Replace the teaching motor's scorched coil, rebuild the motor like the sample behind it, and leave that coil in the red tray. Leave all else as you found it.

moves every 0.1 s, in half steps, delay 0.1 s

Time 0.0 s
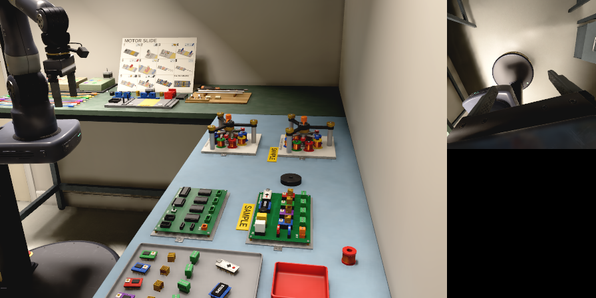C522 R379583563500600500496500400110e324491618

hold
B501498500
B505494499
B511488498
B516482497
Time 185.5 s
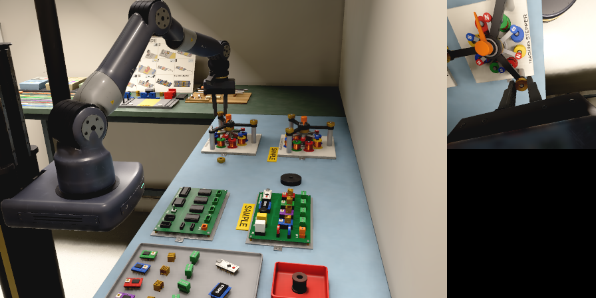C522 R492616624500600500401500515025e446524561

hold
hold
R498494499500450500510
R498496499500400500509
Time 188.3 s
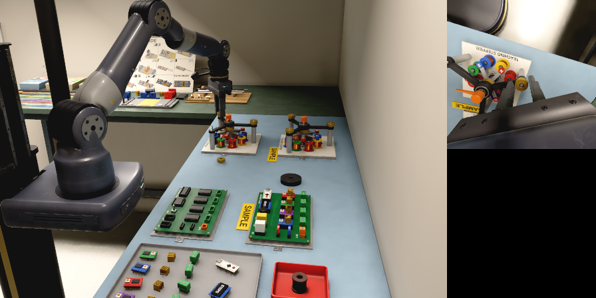C522 R492616624500600500456500590025e446524561

hold
R499500498502508499500
R499500498501550498500
R499500498500594500500
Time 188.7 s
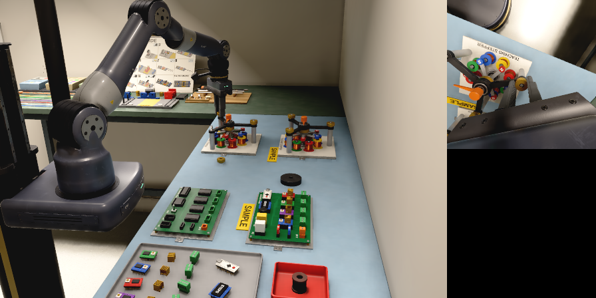C522 R492616624500600500469500595024e446524560

R499500498500614500500
R499500498500618500500
R499500496502616499500
R499500496502618499500
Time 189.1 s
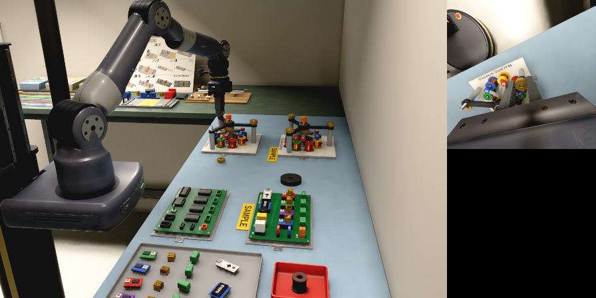C522 R492616624500600500553500585024e446524561

R499500496500618500500
R499500496500618500500
R499500496500618500500
R499500496500618500500
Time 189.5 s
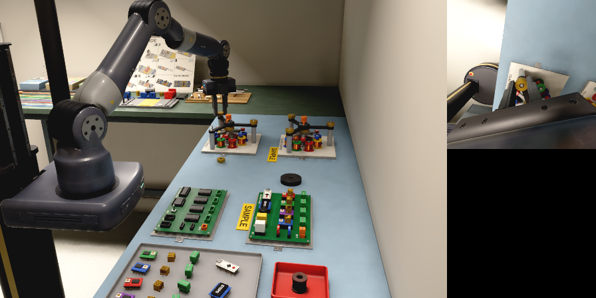C522 R492616624500600500599500511024e446524561

R497500495500616500500
R497500495502616499500
R497500495500618500500
R497500495500618500500
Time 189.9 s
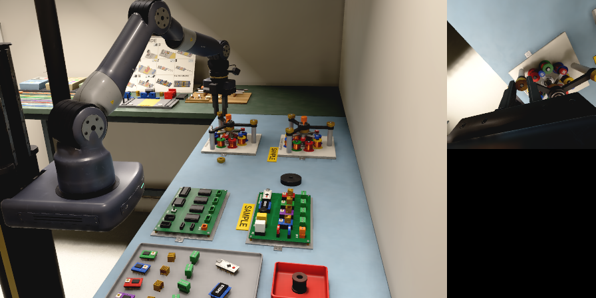C522 R492616624501600500571500430024e446524561

R497500495501618502500
R495500497501620502500
R495500497501616502500
R495500497502616499500
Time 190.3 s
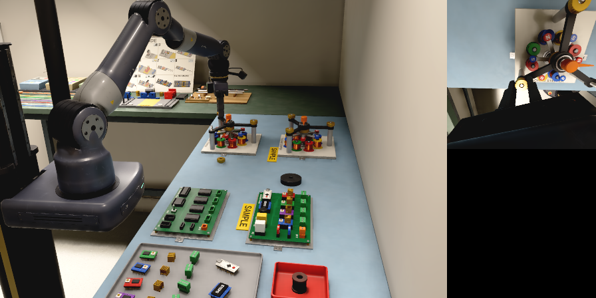C522 R492616624500600500490500400024e446524561

R495500497502618499500
R495500497502618499500
R495500497502616499500
R496500499502618499500
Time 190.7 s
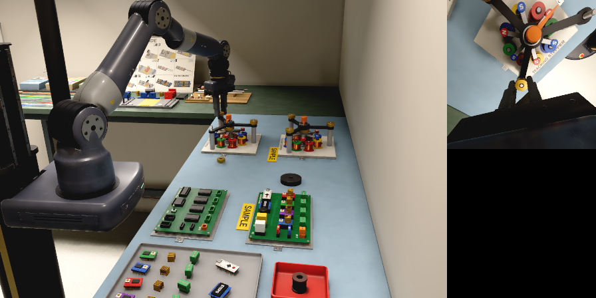C522 R492616624500600499416500445024e446524561

R496500499502618499500
R498500499502610499500
R498500499502568499500
R498500499502514499510
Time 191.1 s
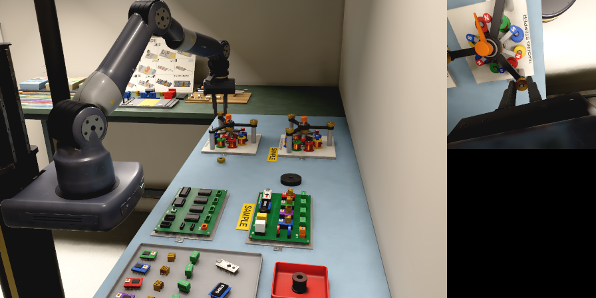C522 R492616624500600500401500516024e446524561

R498500499500454500509
R498498499500406500500
R500496500500386500500
R499498498500384500500
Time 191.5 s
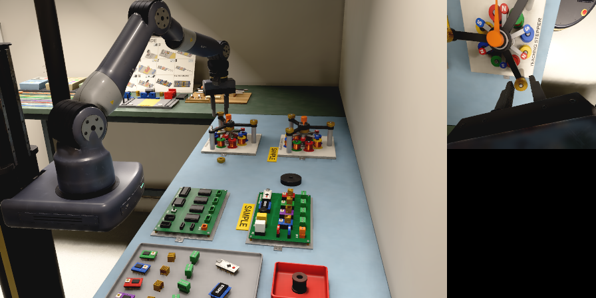C522 R492616624500600500409500459034e446524561

R499500498500382500500
R499498498500382500500
R499498498500384500500
R498498499500382500500
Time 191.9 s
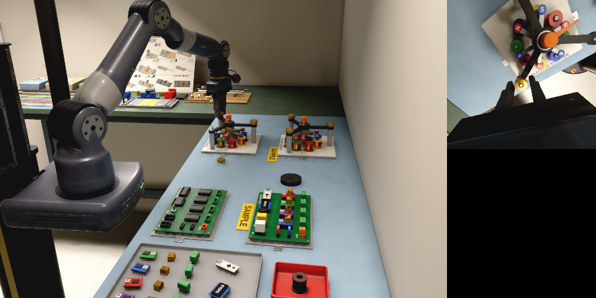C522 R492616624500600500474500403033e446524561

R498498499500382500500
R499498498500382500500
R499498498498384501500
R499498498498384499500
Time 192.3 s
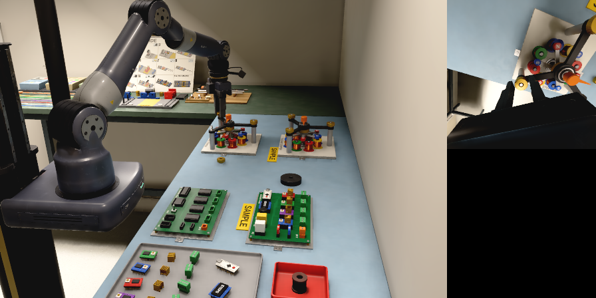C522 R492616624500600500559500419033e446524561

R498500499500382500500
R498498499500382500500
R499498498500384500500
R499498498500382500500
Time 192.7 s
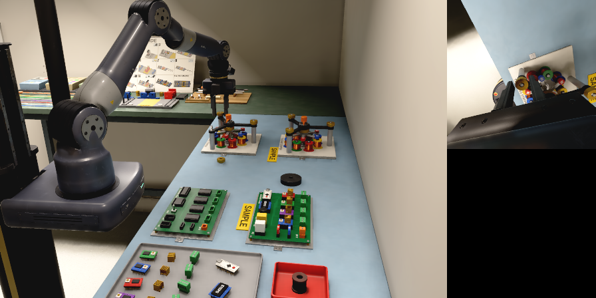C522 R492616624500600500600500496033e446524561

R499498498500382500500
R499498498500382500500
R499498498499384498500
R499500498499382498500
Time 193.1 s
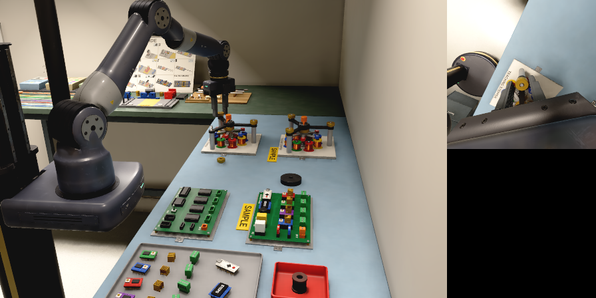C522 R492616624500600500567500575033e446524560

R498498499498382501500
R498498499498384501500
R499498498500382500500
R499500498500390500467
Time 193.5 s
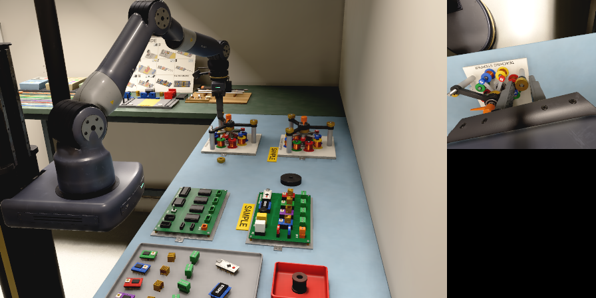C522 R492616624500600500483500599033e446524561

R499498498500432500500
hold
hold
R498498499500500500500
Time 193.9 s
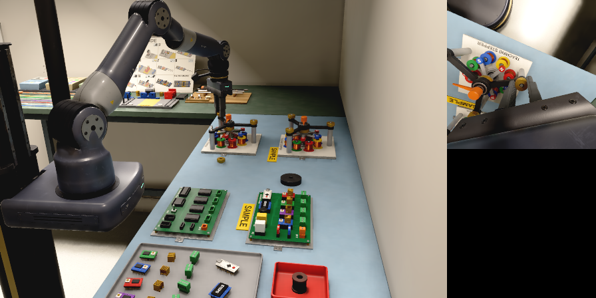C522 R492616624500600500454500589024e446524561

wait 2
R499498498500550500500
R499498498502600499500
R499498498502614499500
R499498496502616499500
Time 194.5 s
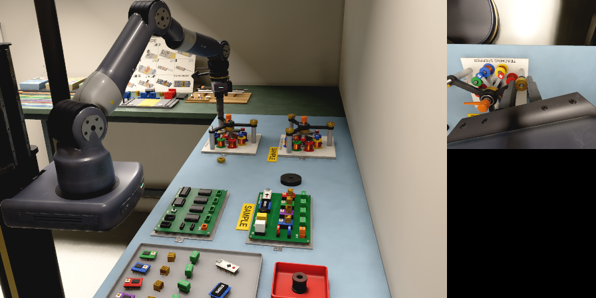C522 R492616624500600500512500599024e446524561

R499498496502616499500
R497498497502620499500
R497498497502618499500
R497498497502616499500
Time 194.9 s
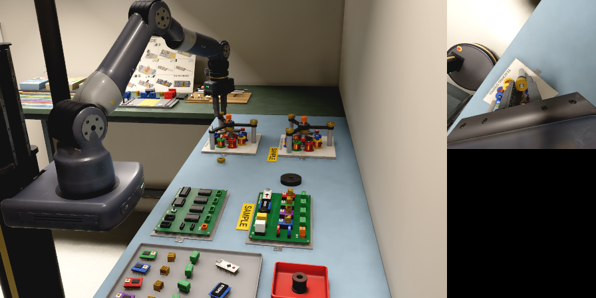C522 R492616624500600500585500553024e446524561

R497498497500618500500
R497498497500618500500
R497498497500618500500
R497498497502618499500
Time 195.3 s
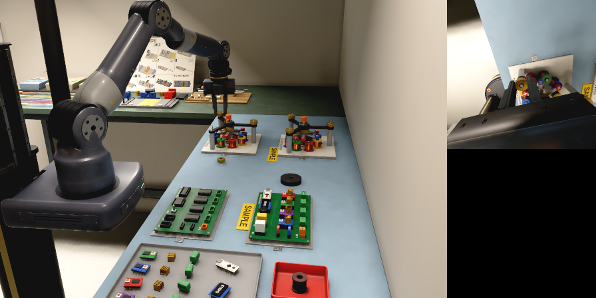C522 R492616624500600500595500468024e446524561

R497498497502618499500
R497498497500618500500
R497498497500616500500
R497498497500616500500
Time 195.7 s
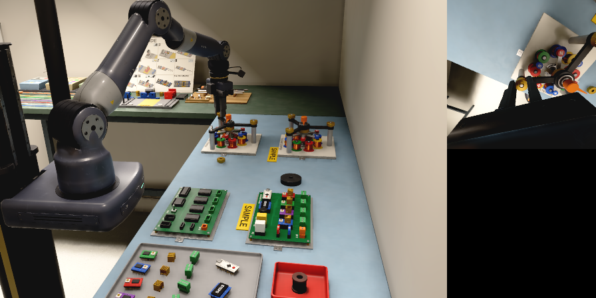C522 R492617624500600500534500406024e446524561

R497498497502618499500
R497498497502618499500
R497498497502618499500
R497498497502618499500
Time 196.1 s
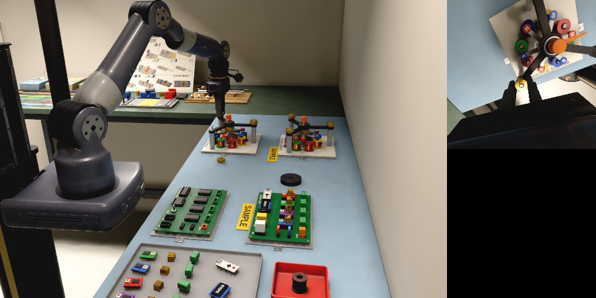C522 R492617624500600499448500414024e446524561

R497498497502618499500
R498498499502618499500
R498498499502618499500
R498498499502610499500
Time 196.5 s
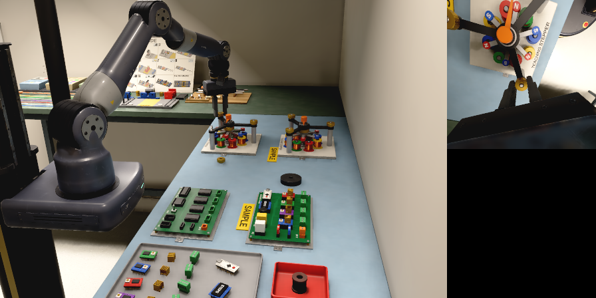C522 R492617624500600499401500487024e446524561

R498498499502568499500
R498498499502514499510
R498498499502454499509
R498498499499406498500
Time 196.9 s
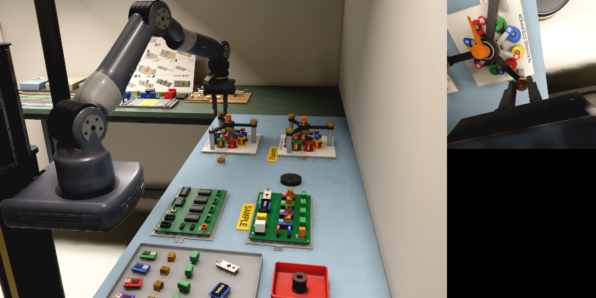C522 R492617624500600500400500501033e446524561

R499498498499388498500
R499498498500384500500
R499498498500384500500
R499498498500384500500
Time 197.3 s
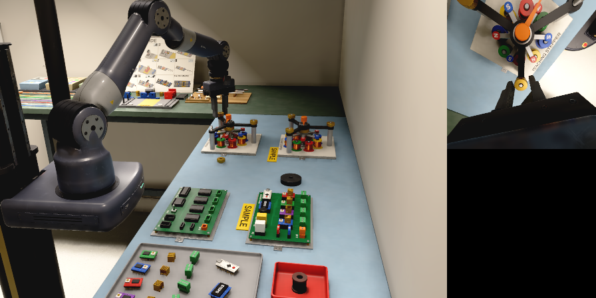C522 R492617624500600500435500424033e446524561

R499500498498382501500
R499500498498382501500
R498498499500384500500
R498498499500382500500
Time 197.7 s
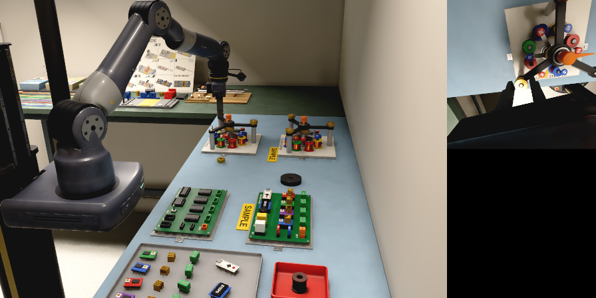C522 R492617624500600500518500402033e446524561

R499498498500382500500
R499498498500382500500
R499498498500384500500
R499498498498384501500
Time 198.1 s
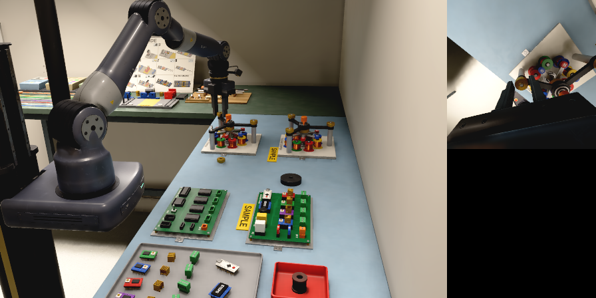C522 R492617624500600500588500453033e446524560

R499498498498384499500
R498500499500384500500
R498498499500382500500
R499498498500382500500
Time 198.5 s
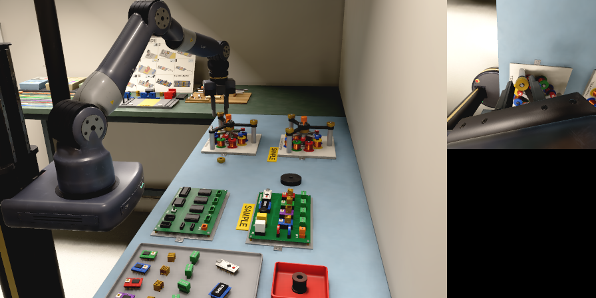C522 R492617624500600500592500539033e446524561

R499498498500384500500
R499500498500382500500
R499498498500382500500
R498498499499382498500
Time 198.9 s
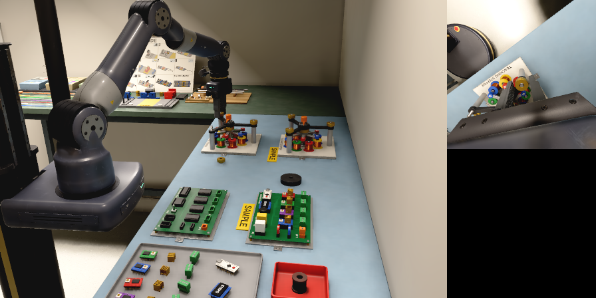C522 R492617624500600500526500596033e446524561

R498498499499384498500
R499498498500390500467
R499498498500432500500
hold
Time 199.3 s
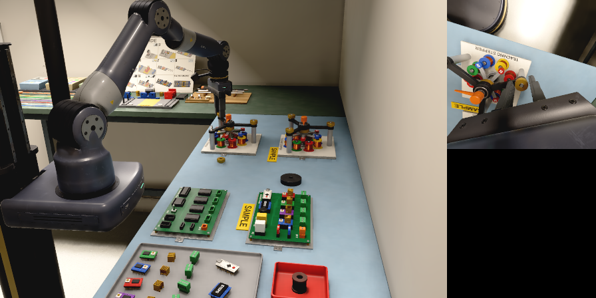C522 R492617624500600500455500590025e446524561

hold
R499498498500508500500
R499498498500550500500
R499498498500594500500
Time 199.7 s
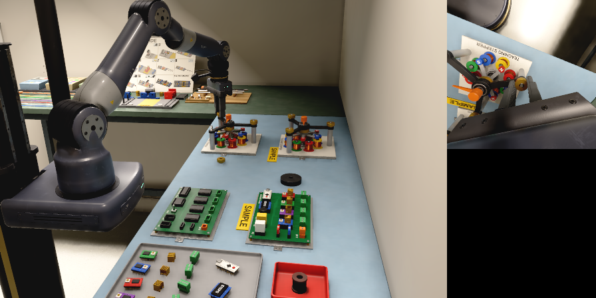C522 R492617624500600500469500595024e446524561

R499498498500612500500
R499498498502618499500
R499498496502618499500
R499498496502616499500
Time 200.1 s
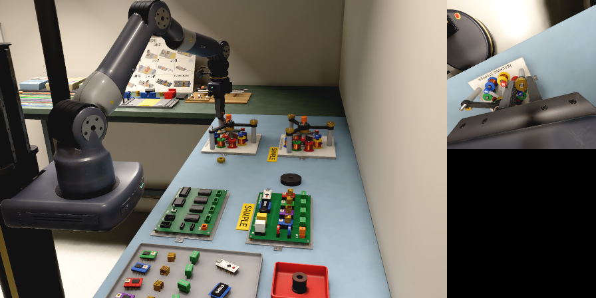C522 R492617624500600500554500584024e446524561

R497498497502616499500
R497500497502618499500
R497500497502618499500
R497500497500618500500
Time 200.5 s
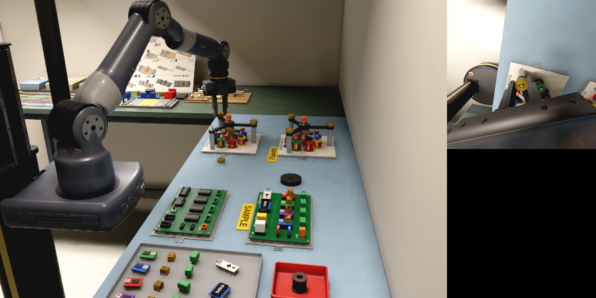C522 R492617624500600500599500511024e446524561

R497500497500616500500
R497500497502616499500
R497500497502618499500
R497500497500620500500
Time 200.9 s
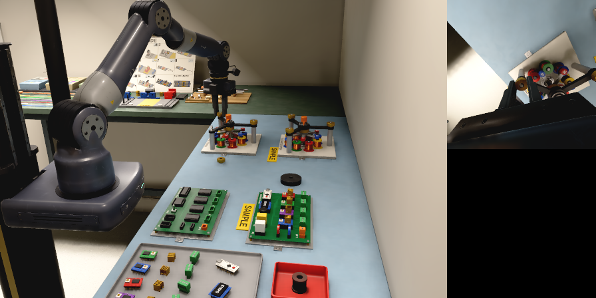C522 R492617624501600500572500430024e446524561

R497500497501618502500
R497500497501618502500
R497500497502618499500
R497500497502618499500
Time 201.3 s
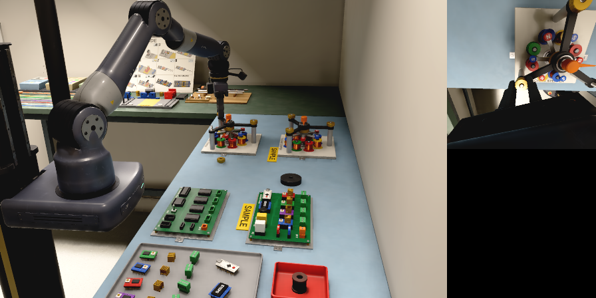C522 R492617624501600500489500401024e446524561

R497500497502616501500
R497500497502616501500
R497500497500618500500
R497500497500620500500
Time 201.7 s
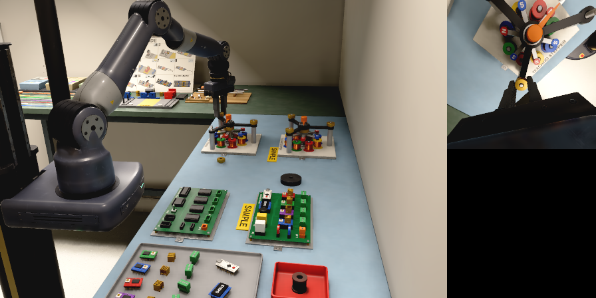C522 R492617624500600500417500444026e446524561

R497500497500622500500
R497498497500612500500
R497498497500572500500
hold
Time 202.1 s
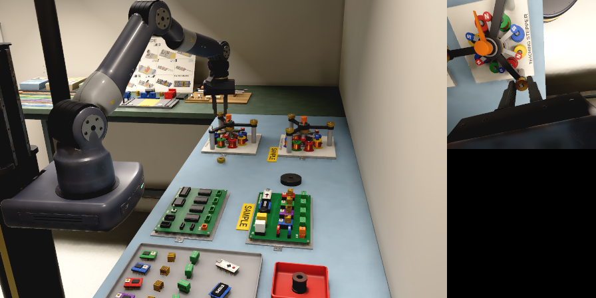C522 R492617624500600500401500515025e446524561

R498498499502504499500
hold
R498498499500502500500
hold
hold
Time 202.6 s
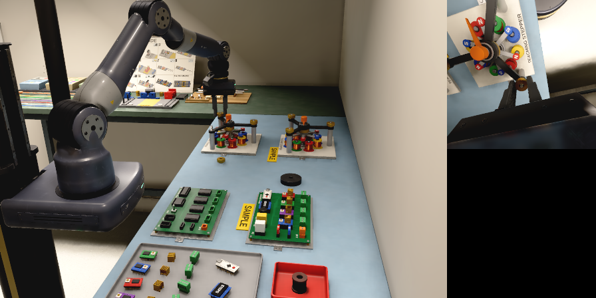C522 R492617624500600500401500517024e446524561

R498498499500500500510
R498498499500500500509
hold
hold
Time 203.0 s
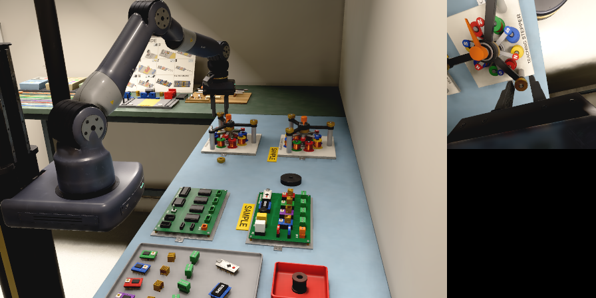C522 R492617624500600500401500517033e446524561

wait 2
R499484498
R498466494500496500504
R498448469500478500500
R499442440500456500500
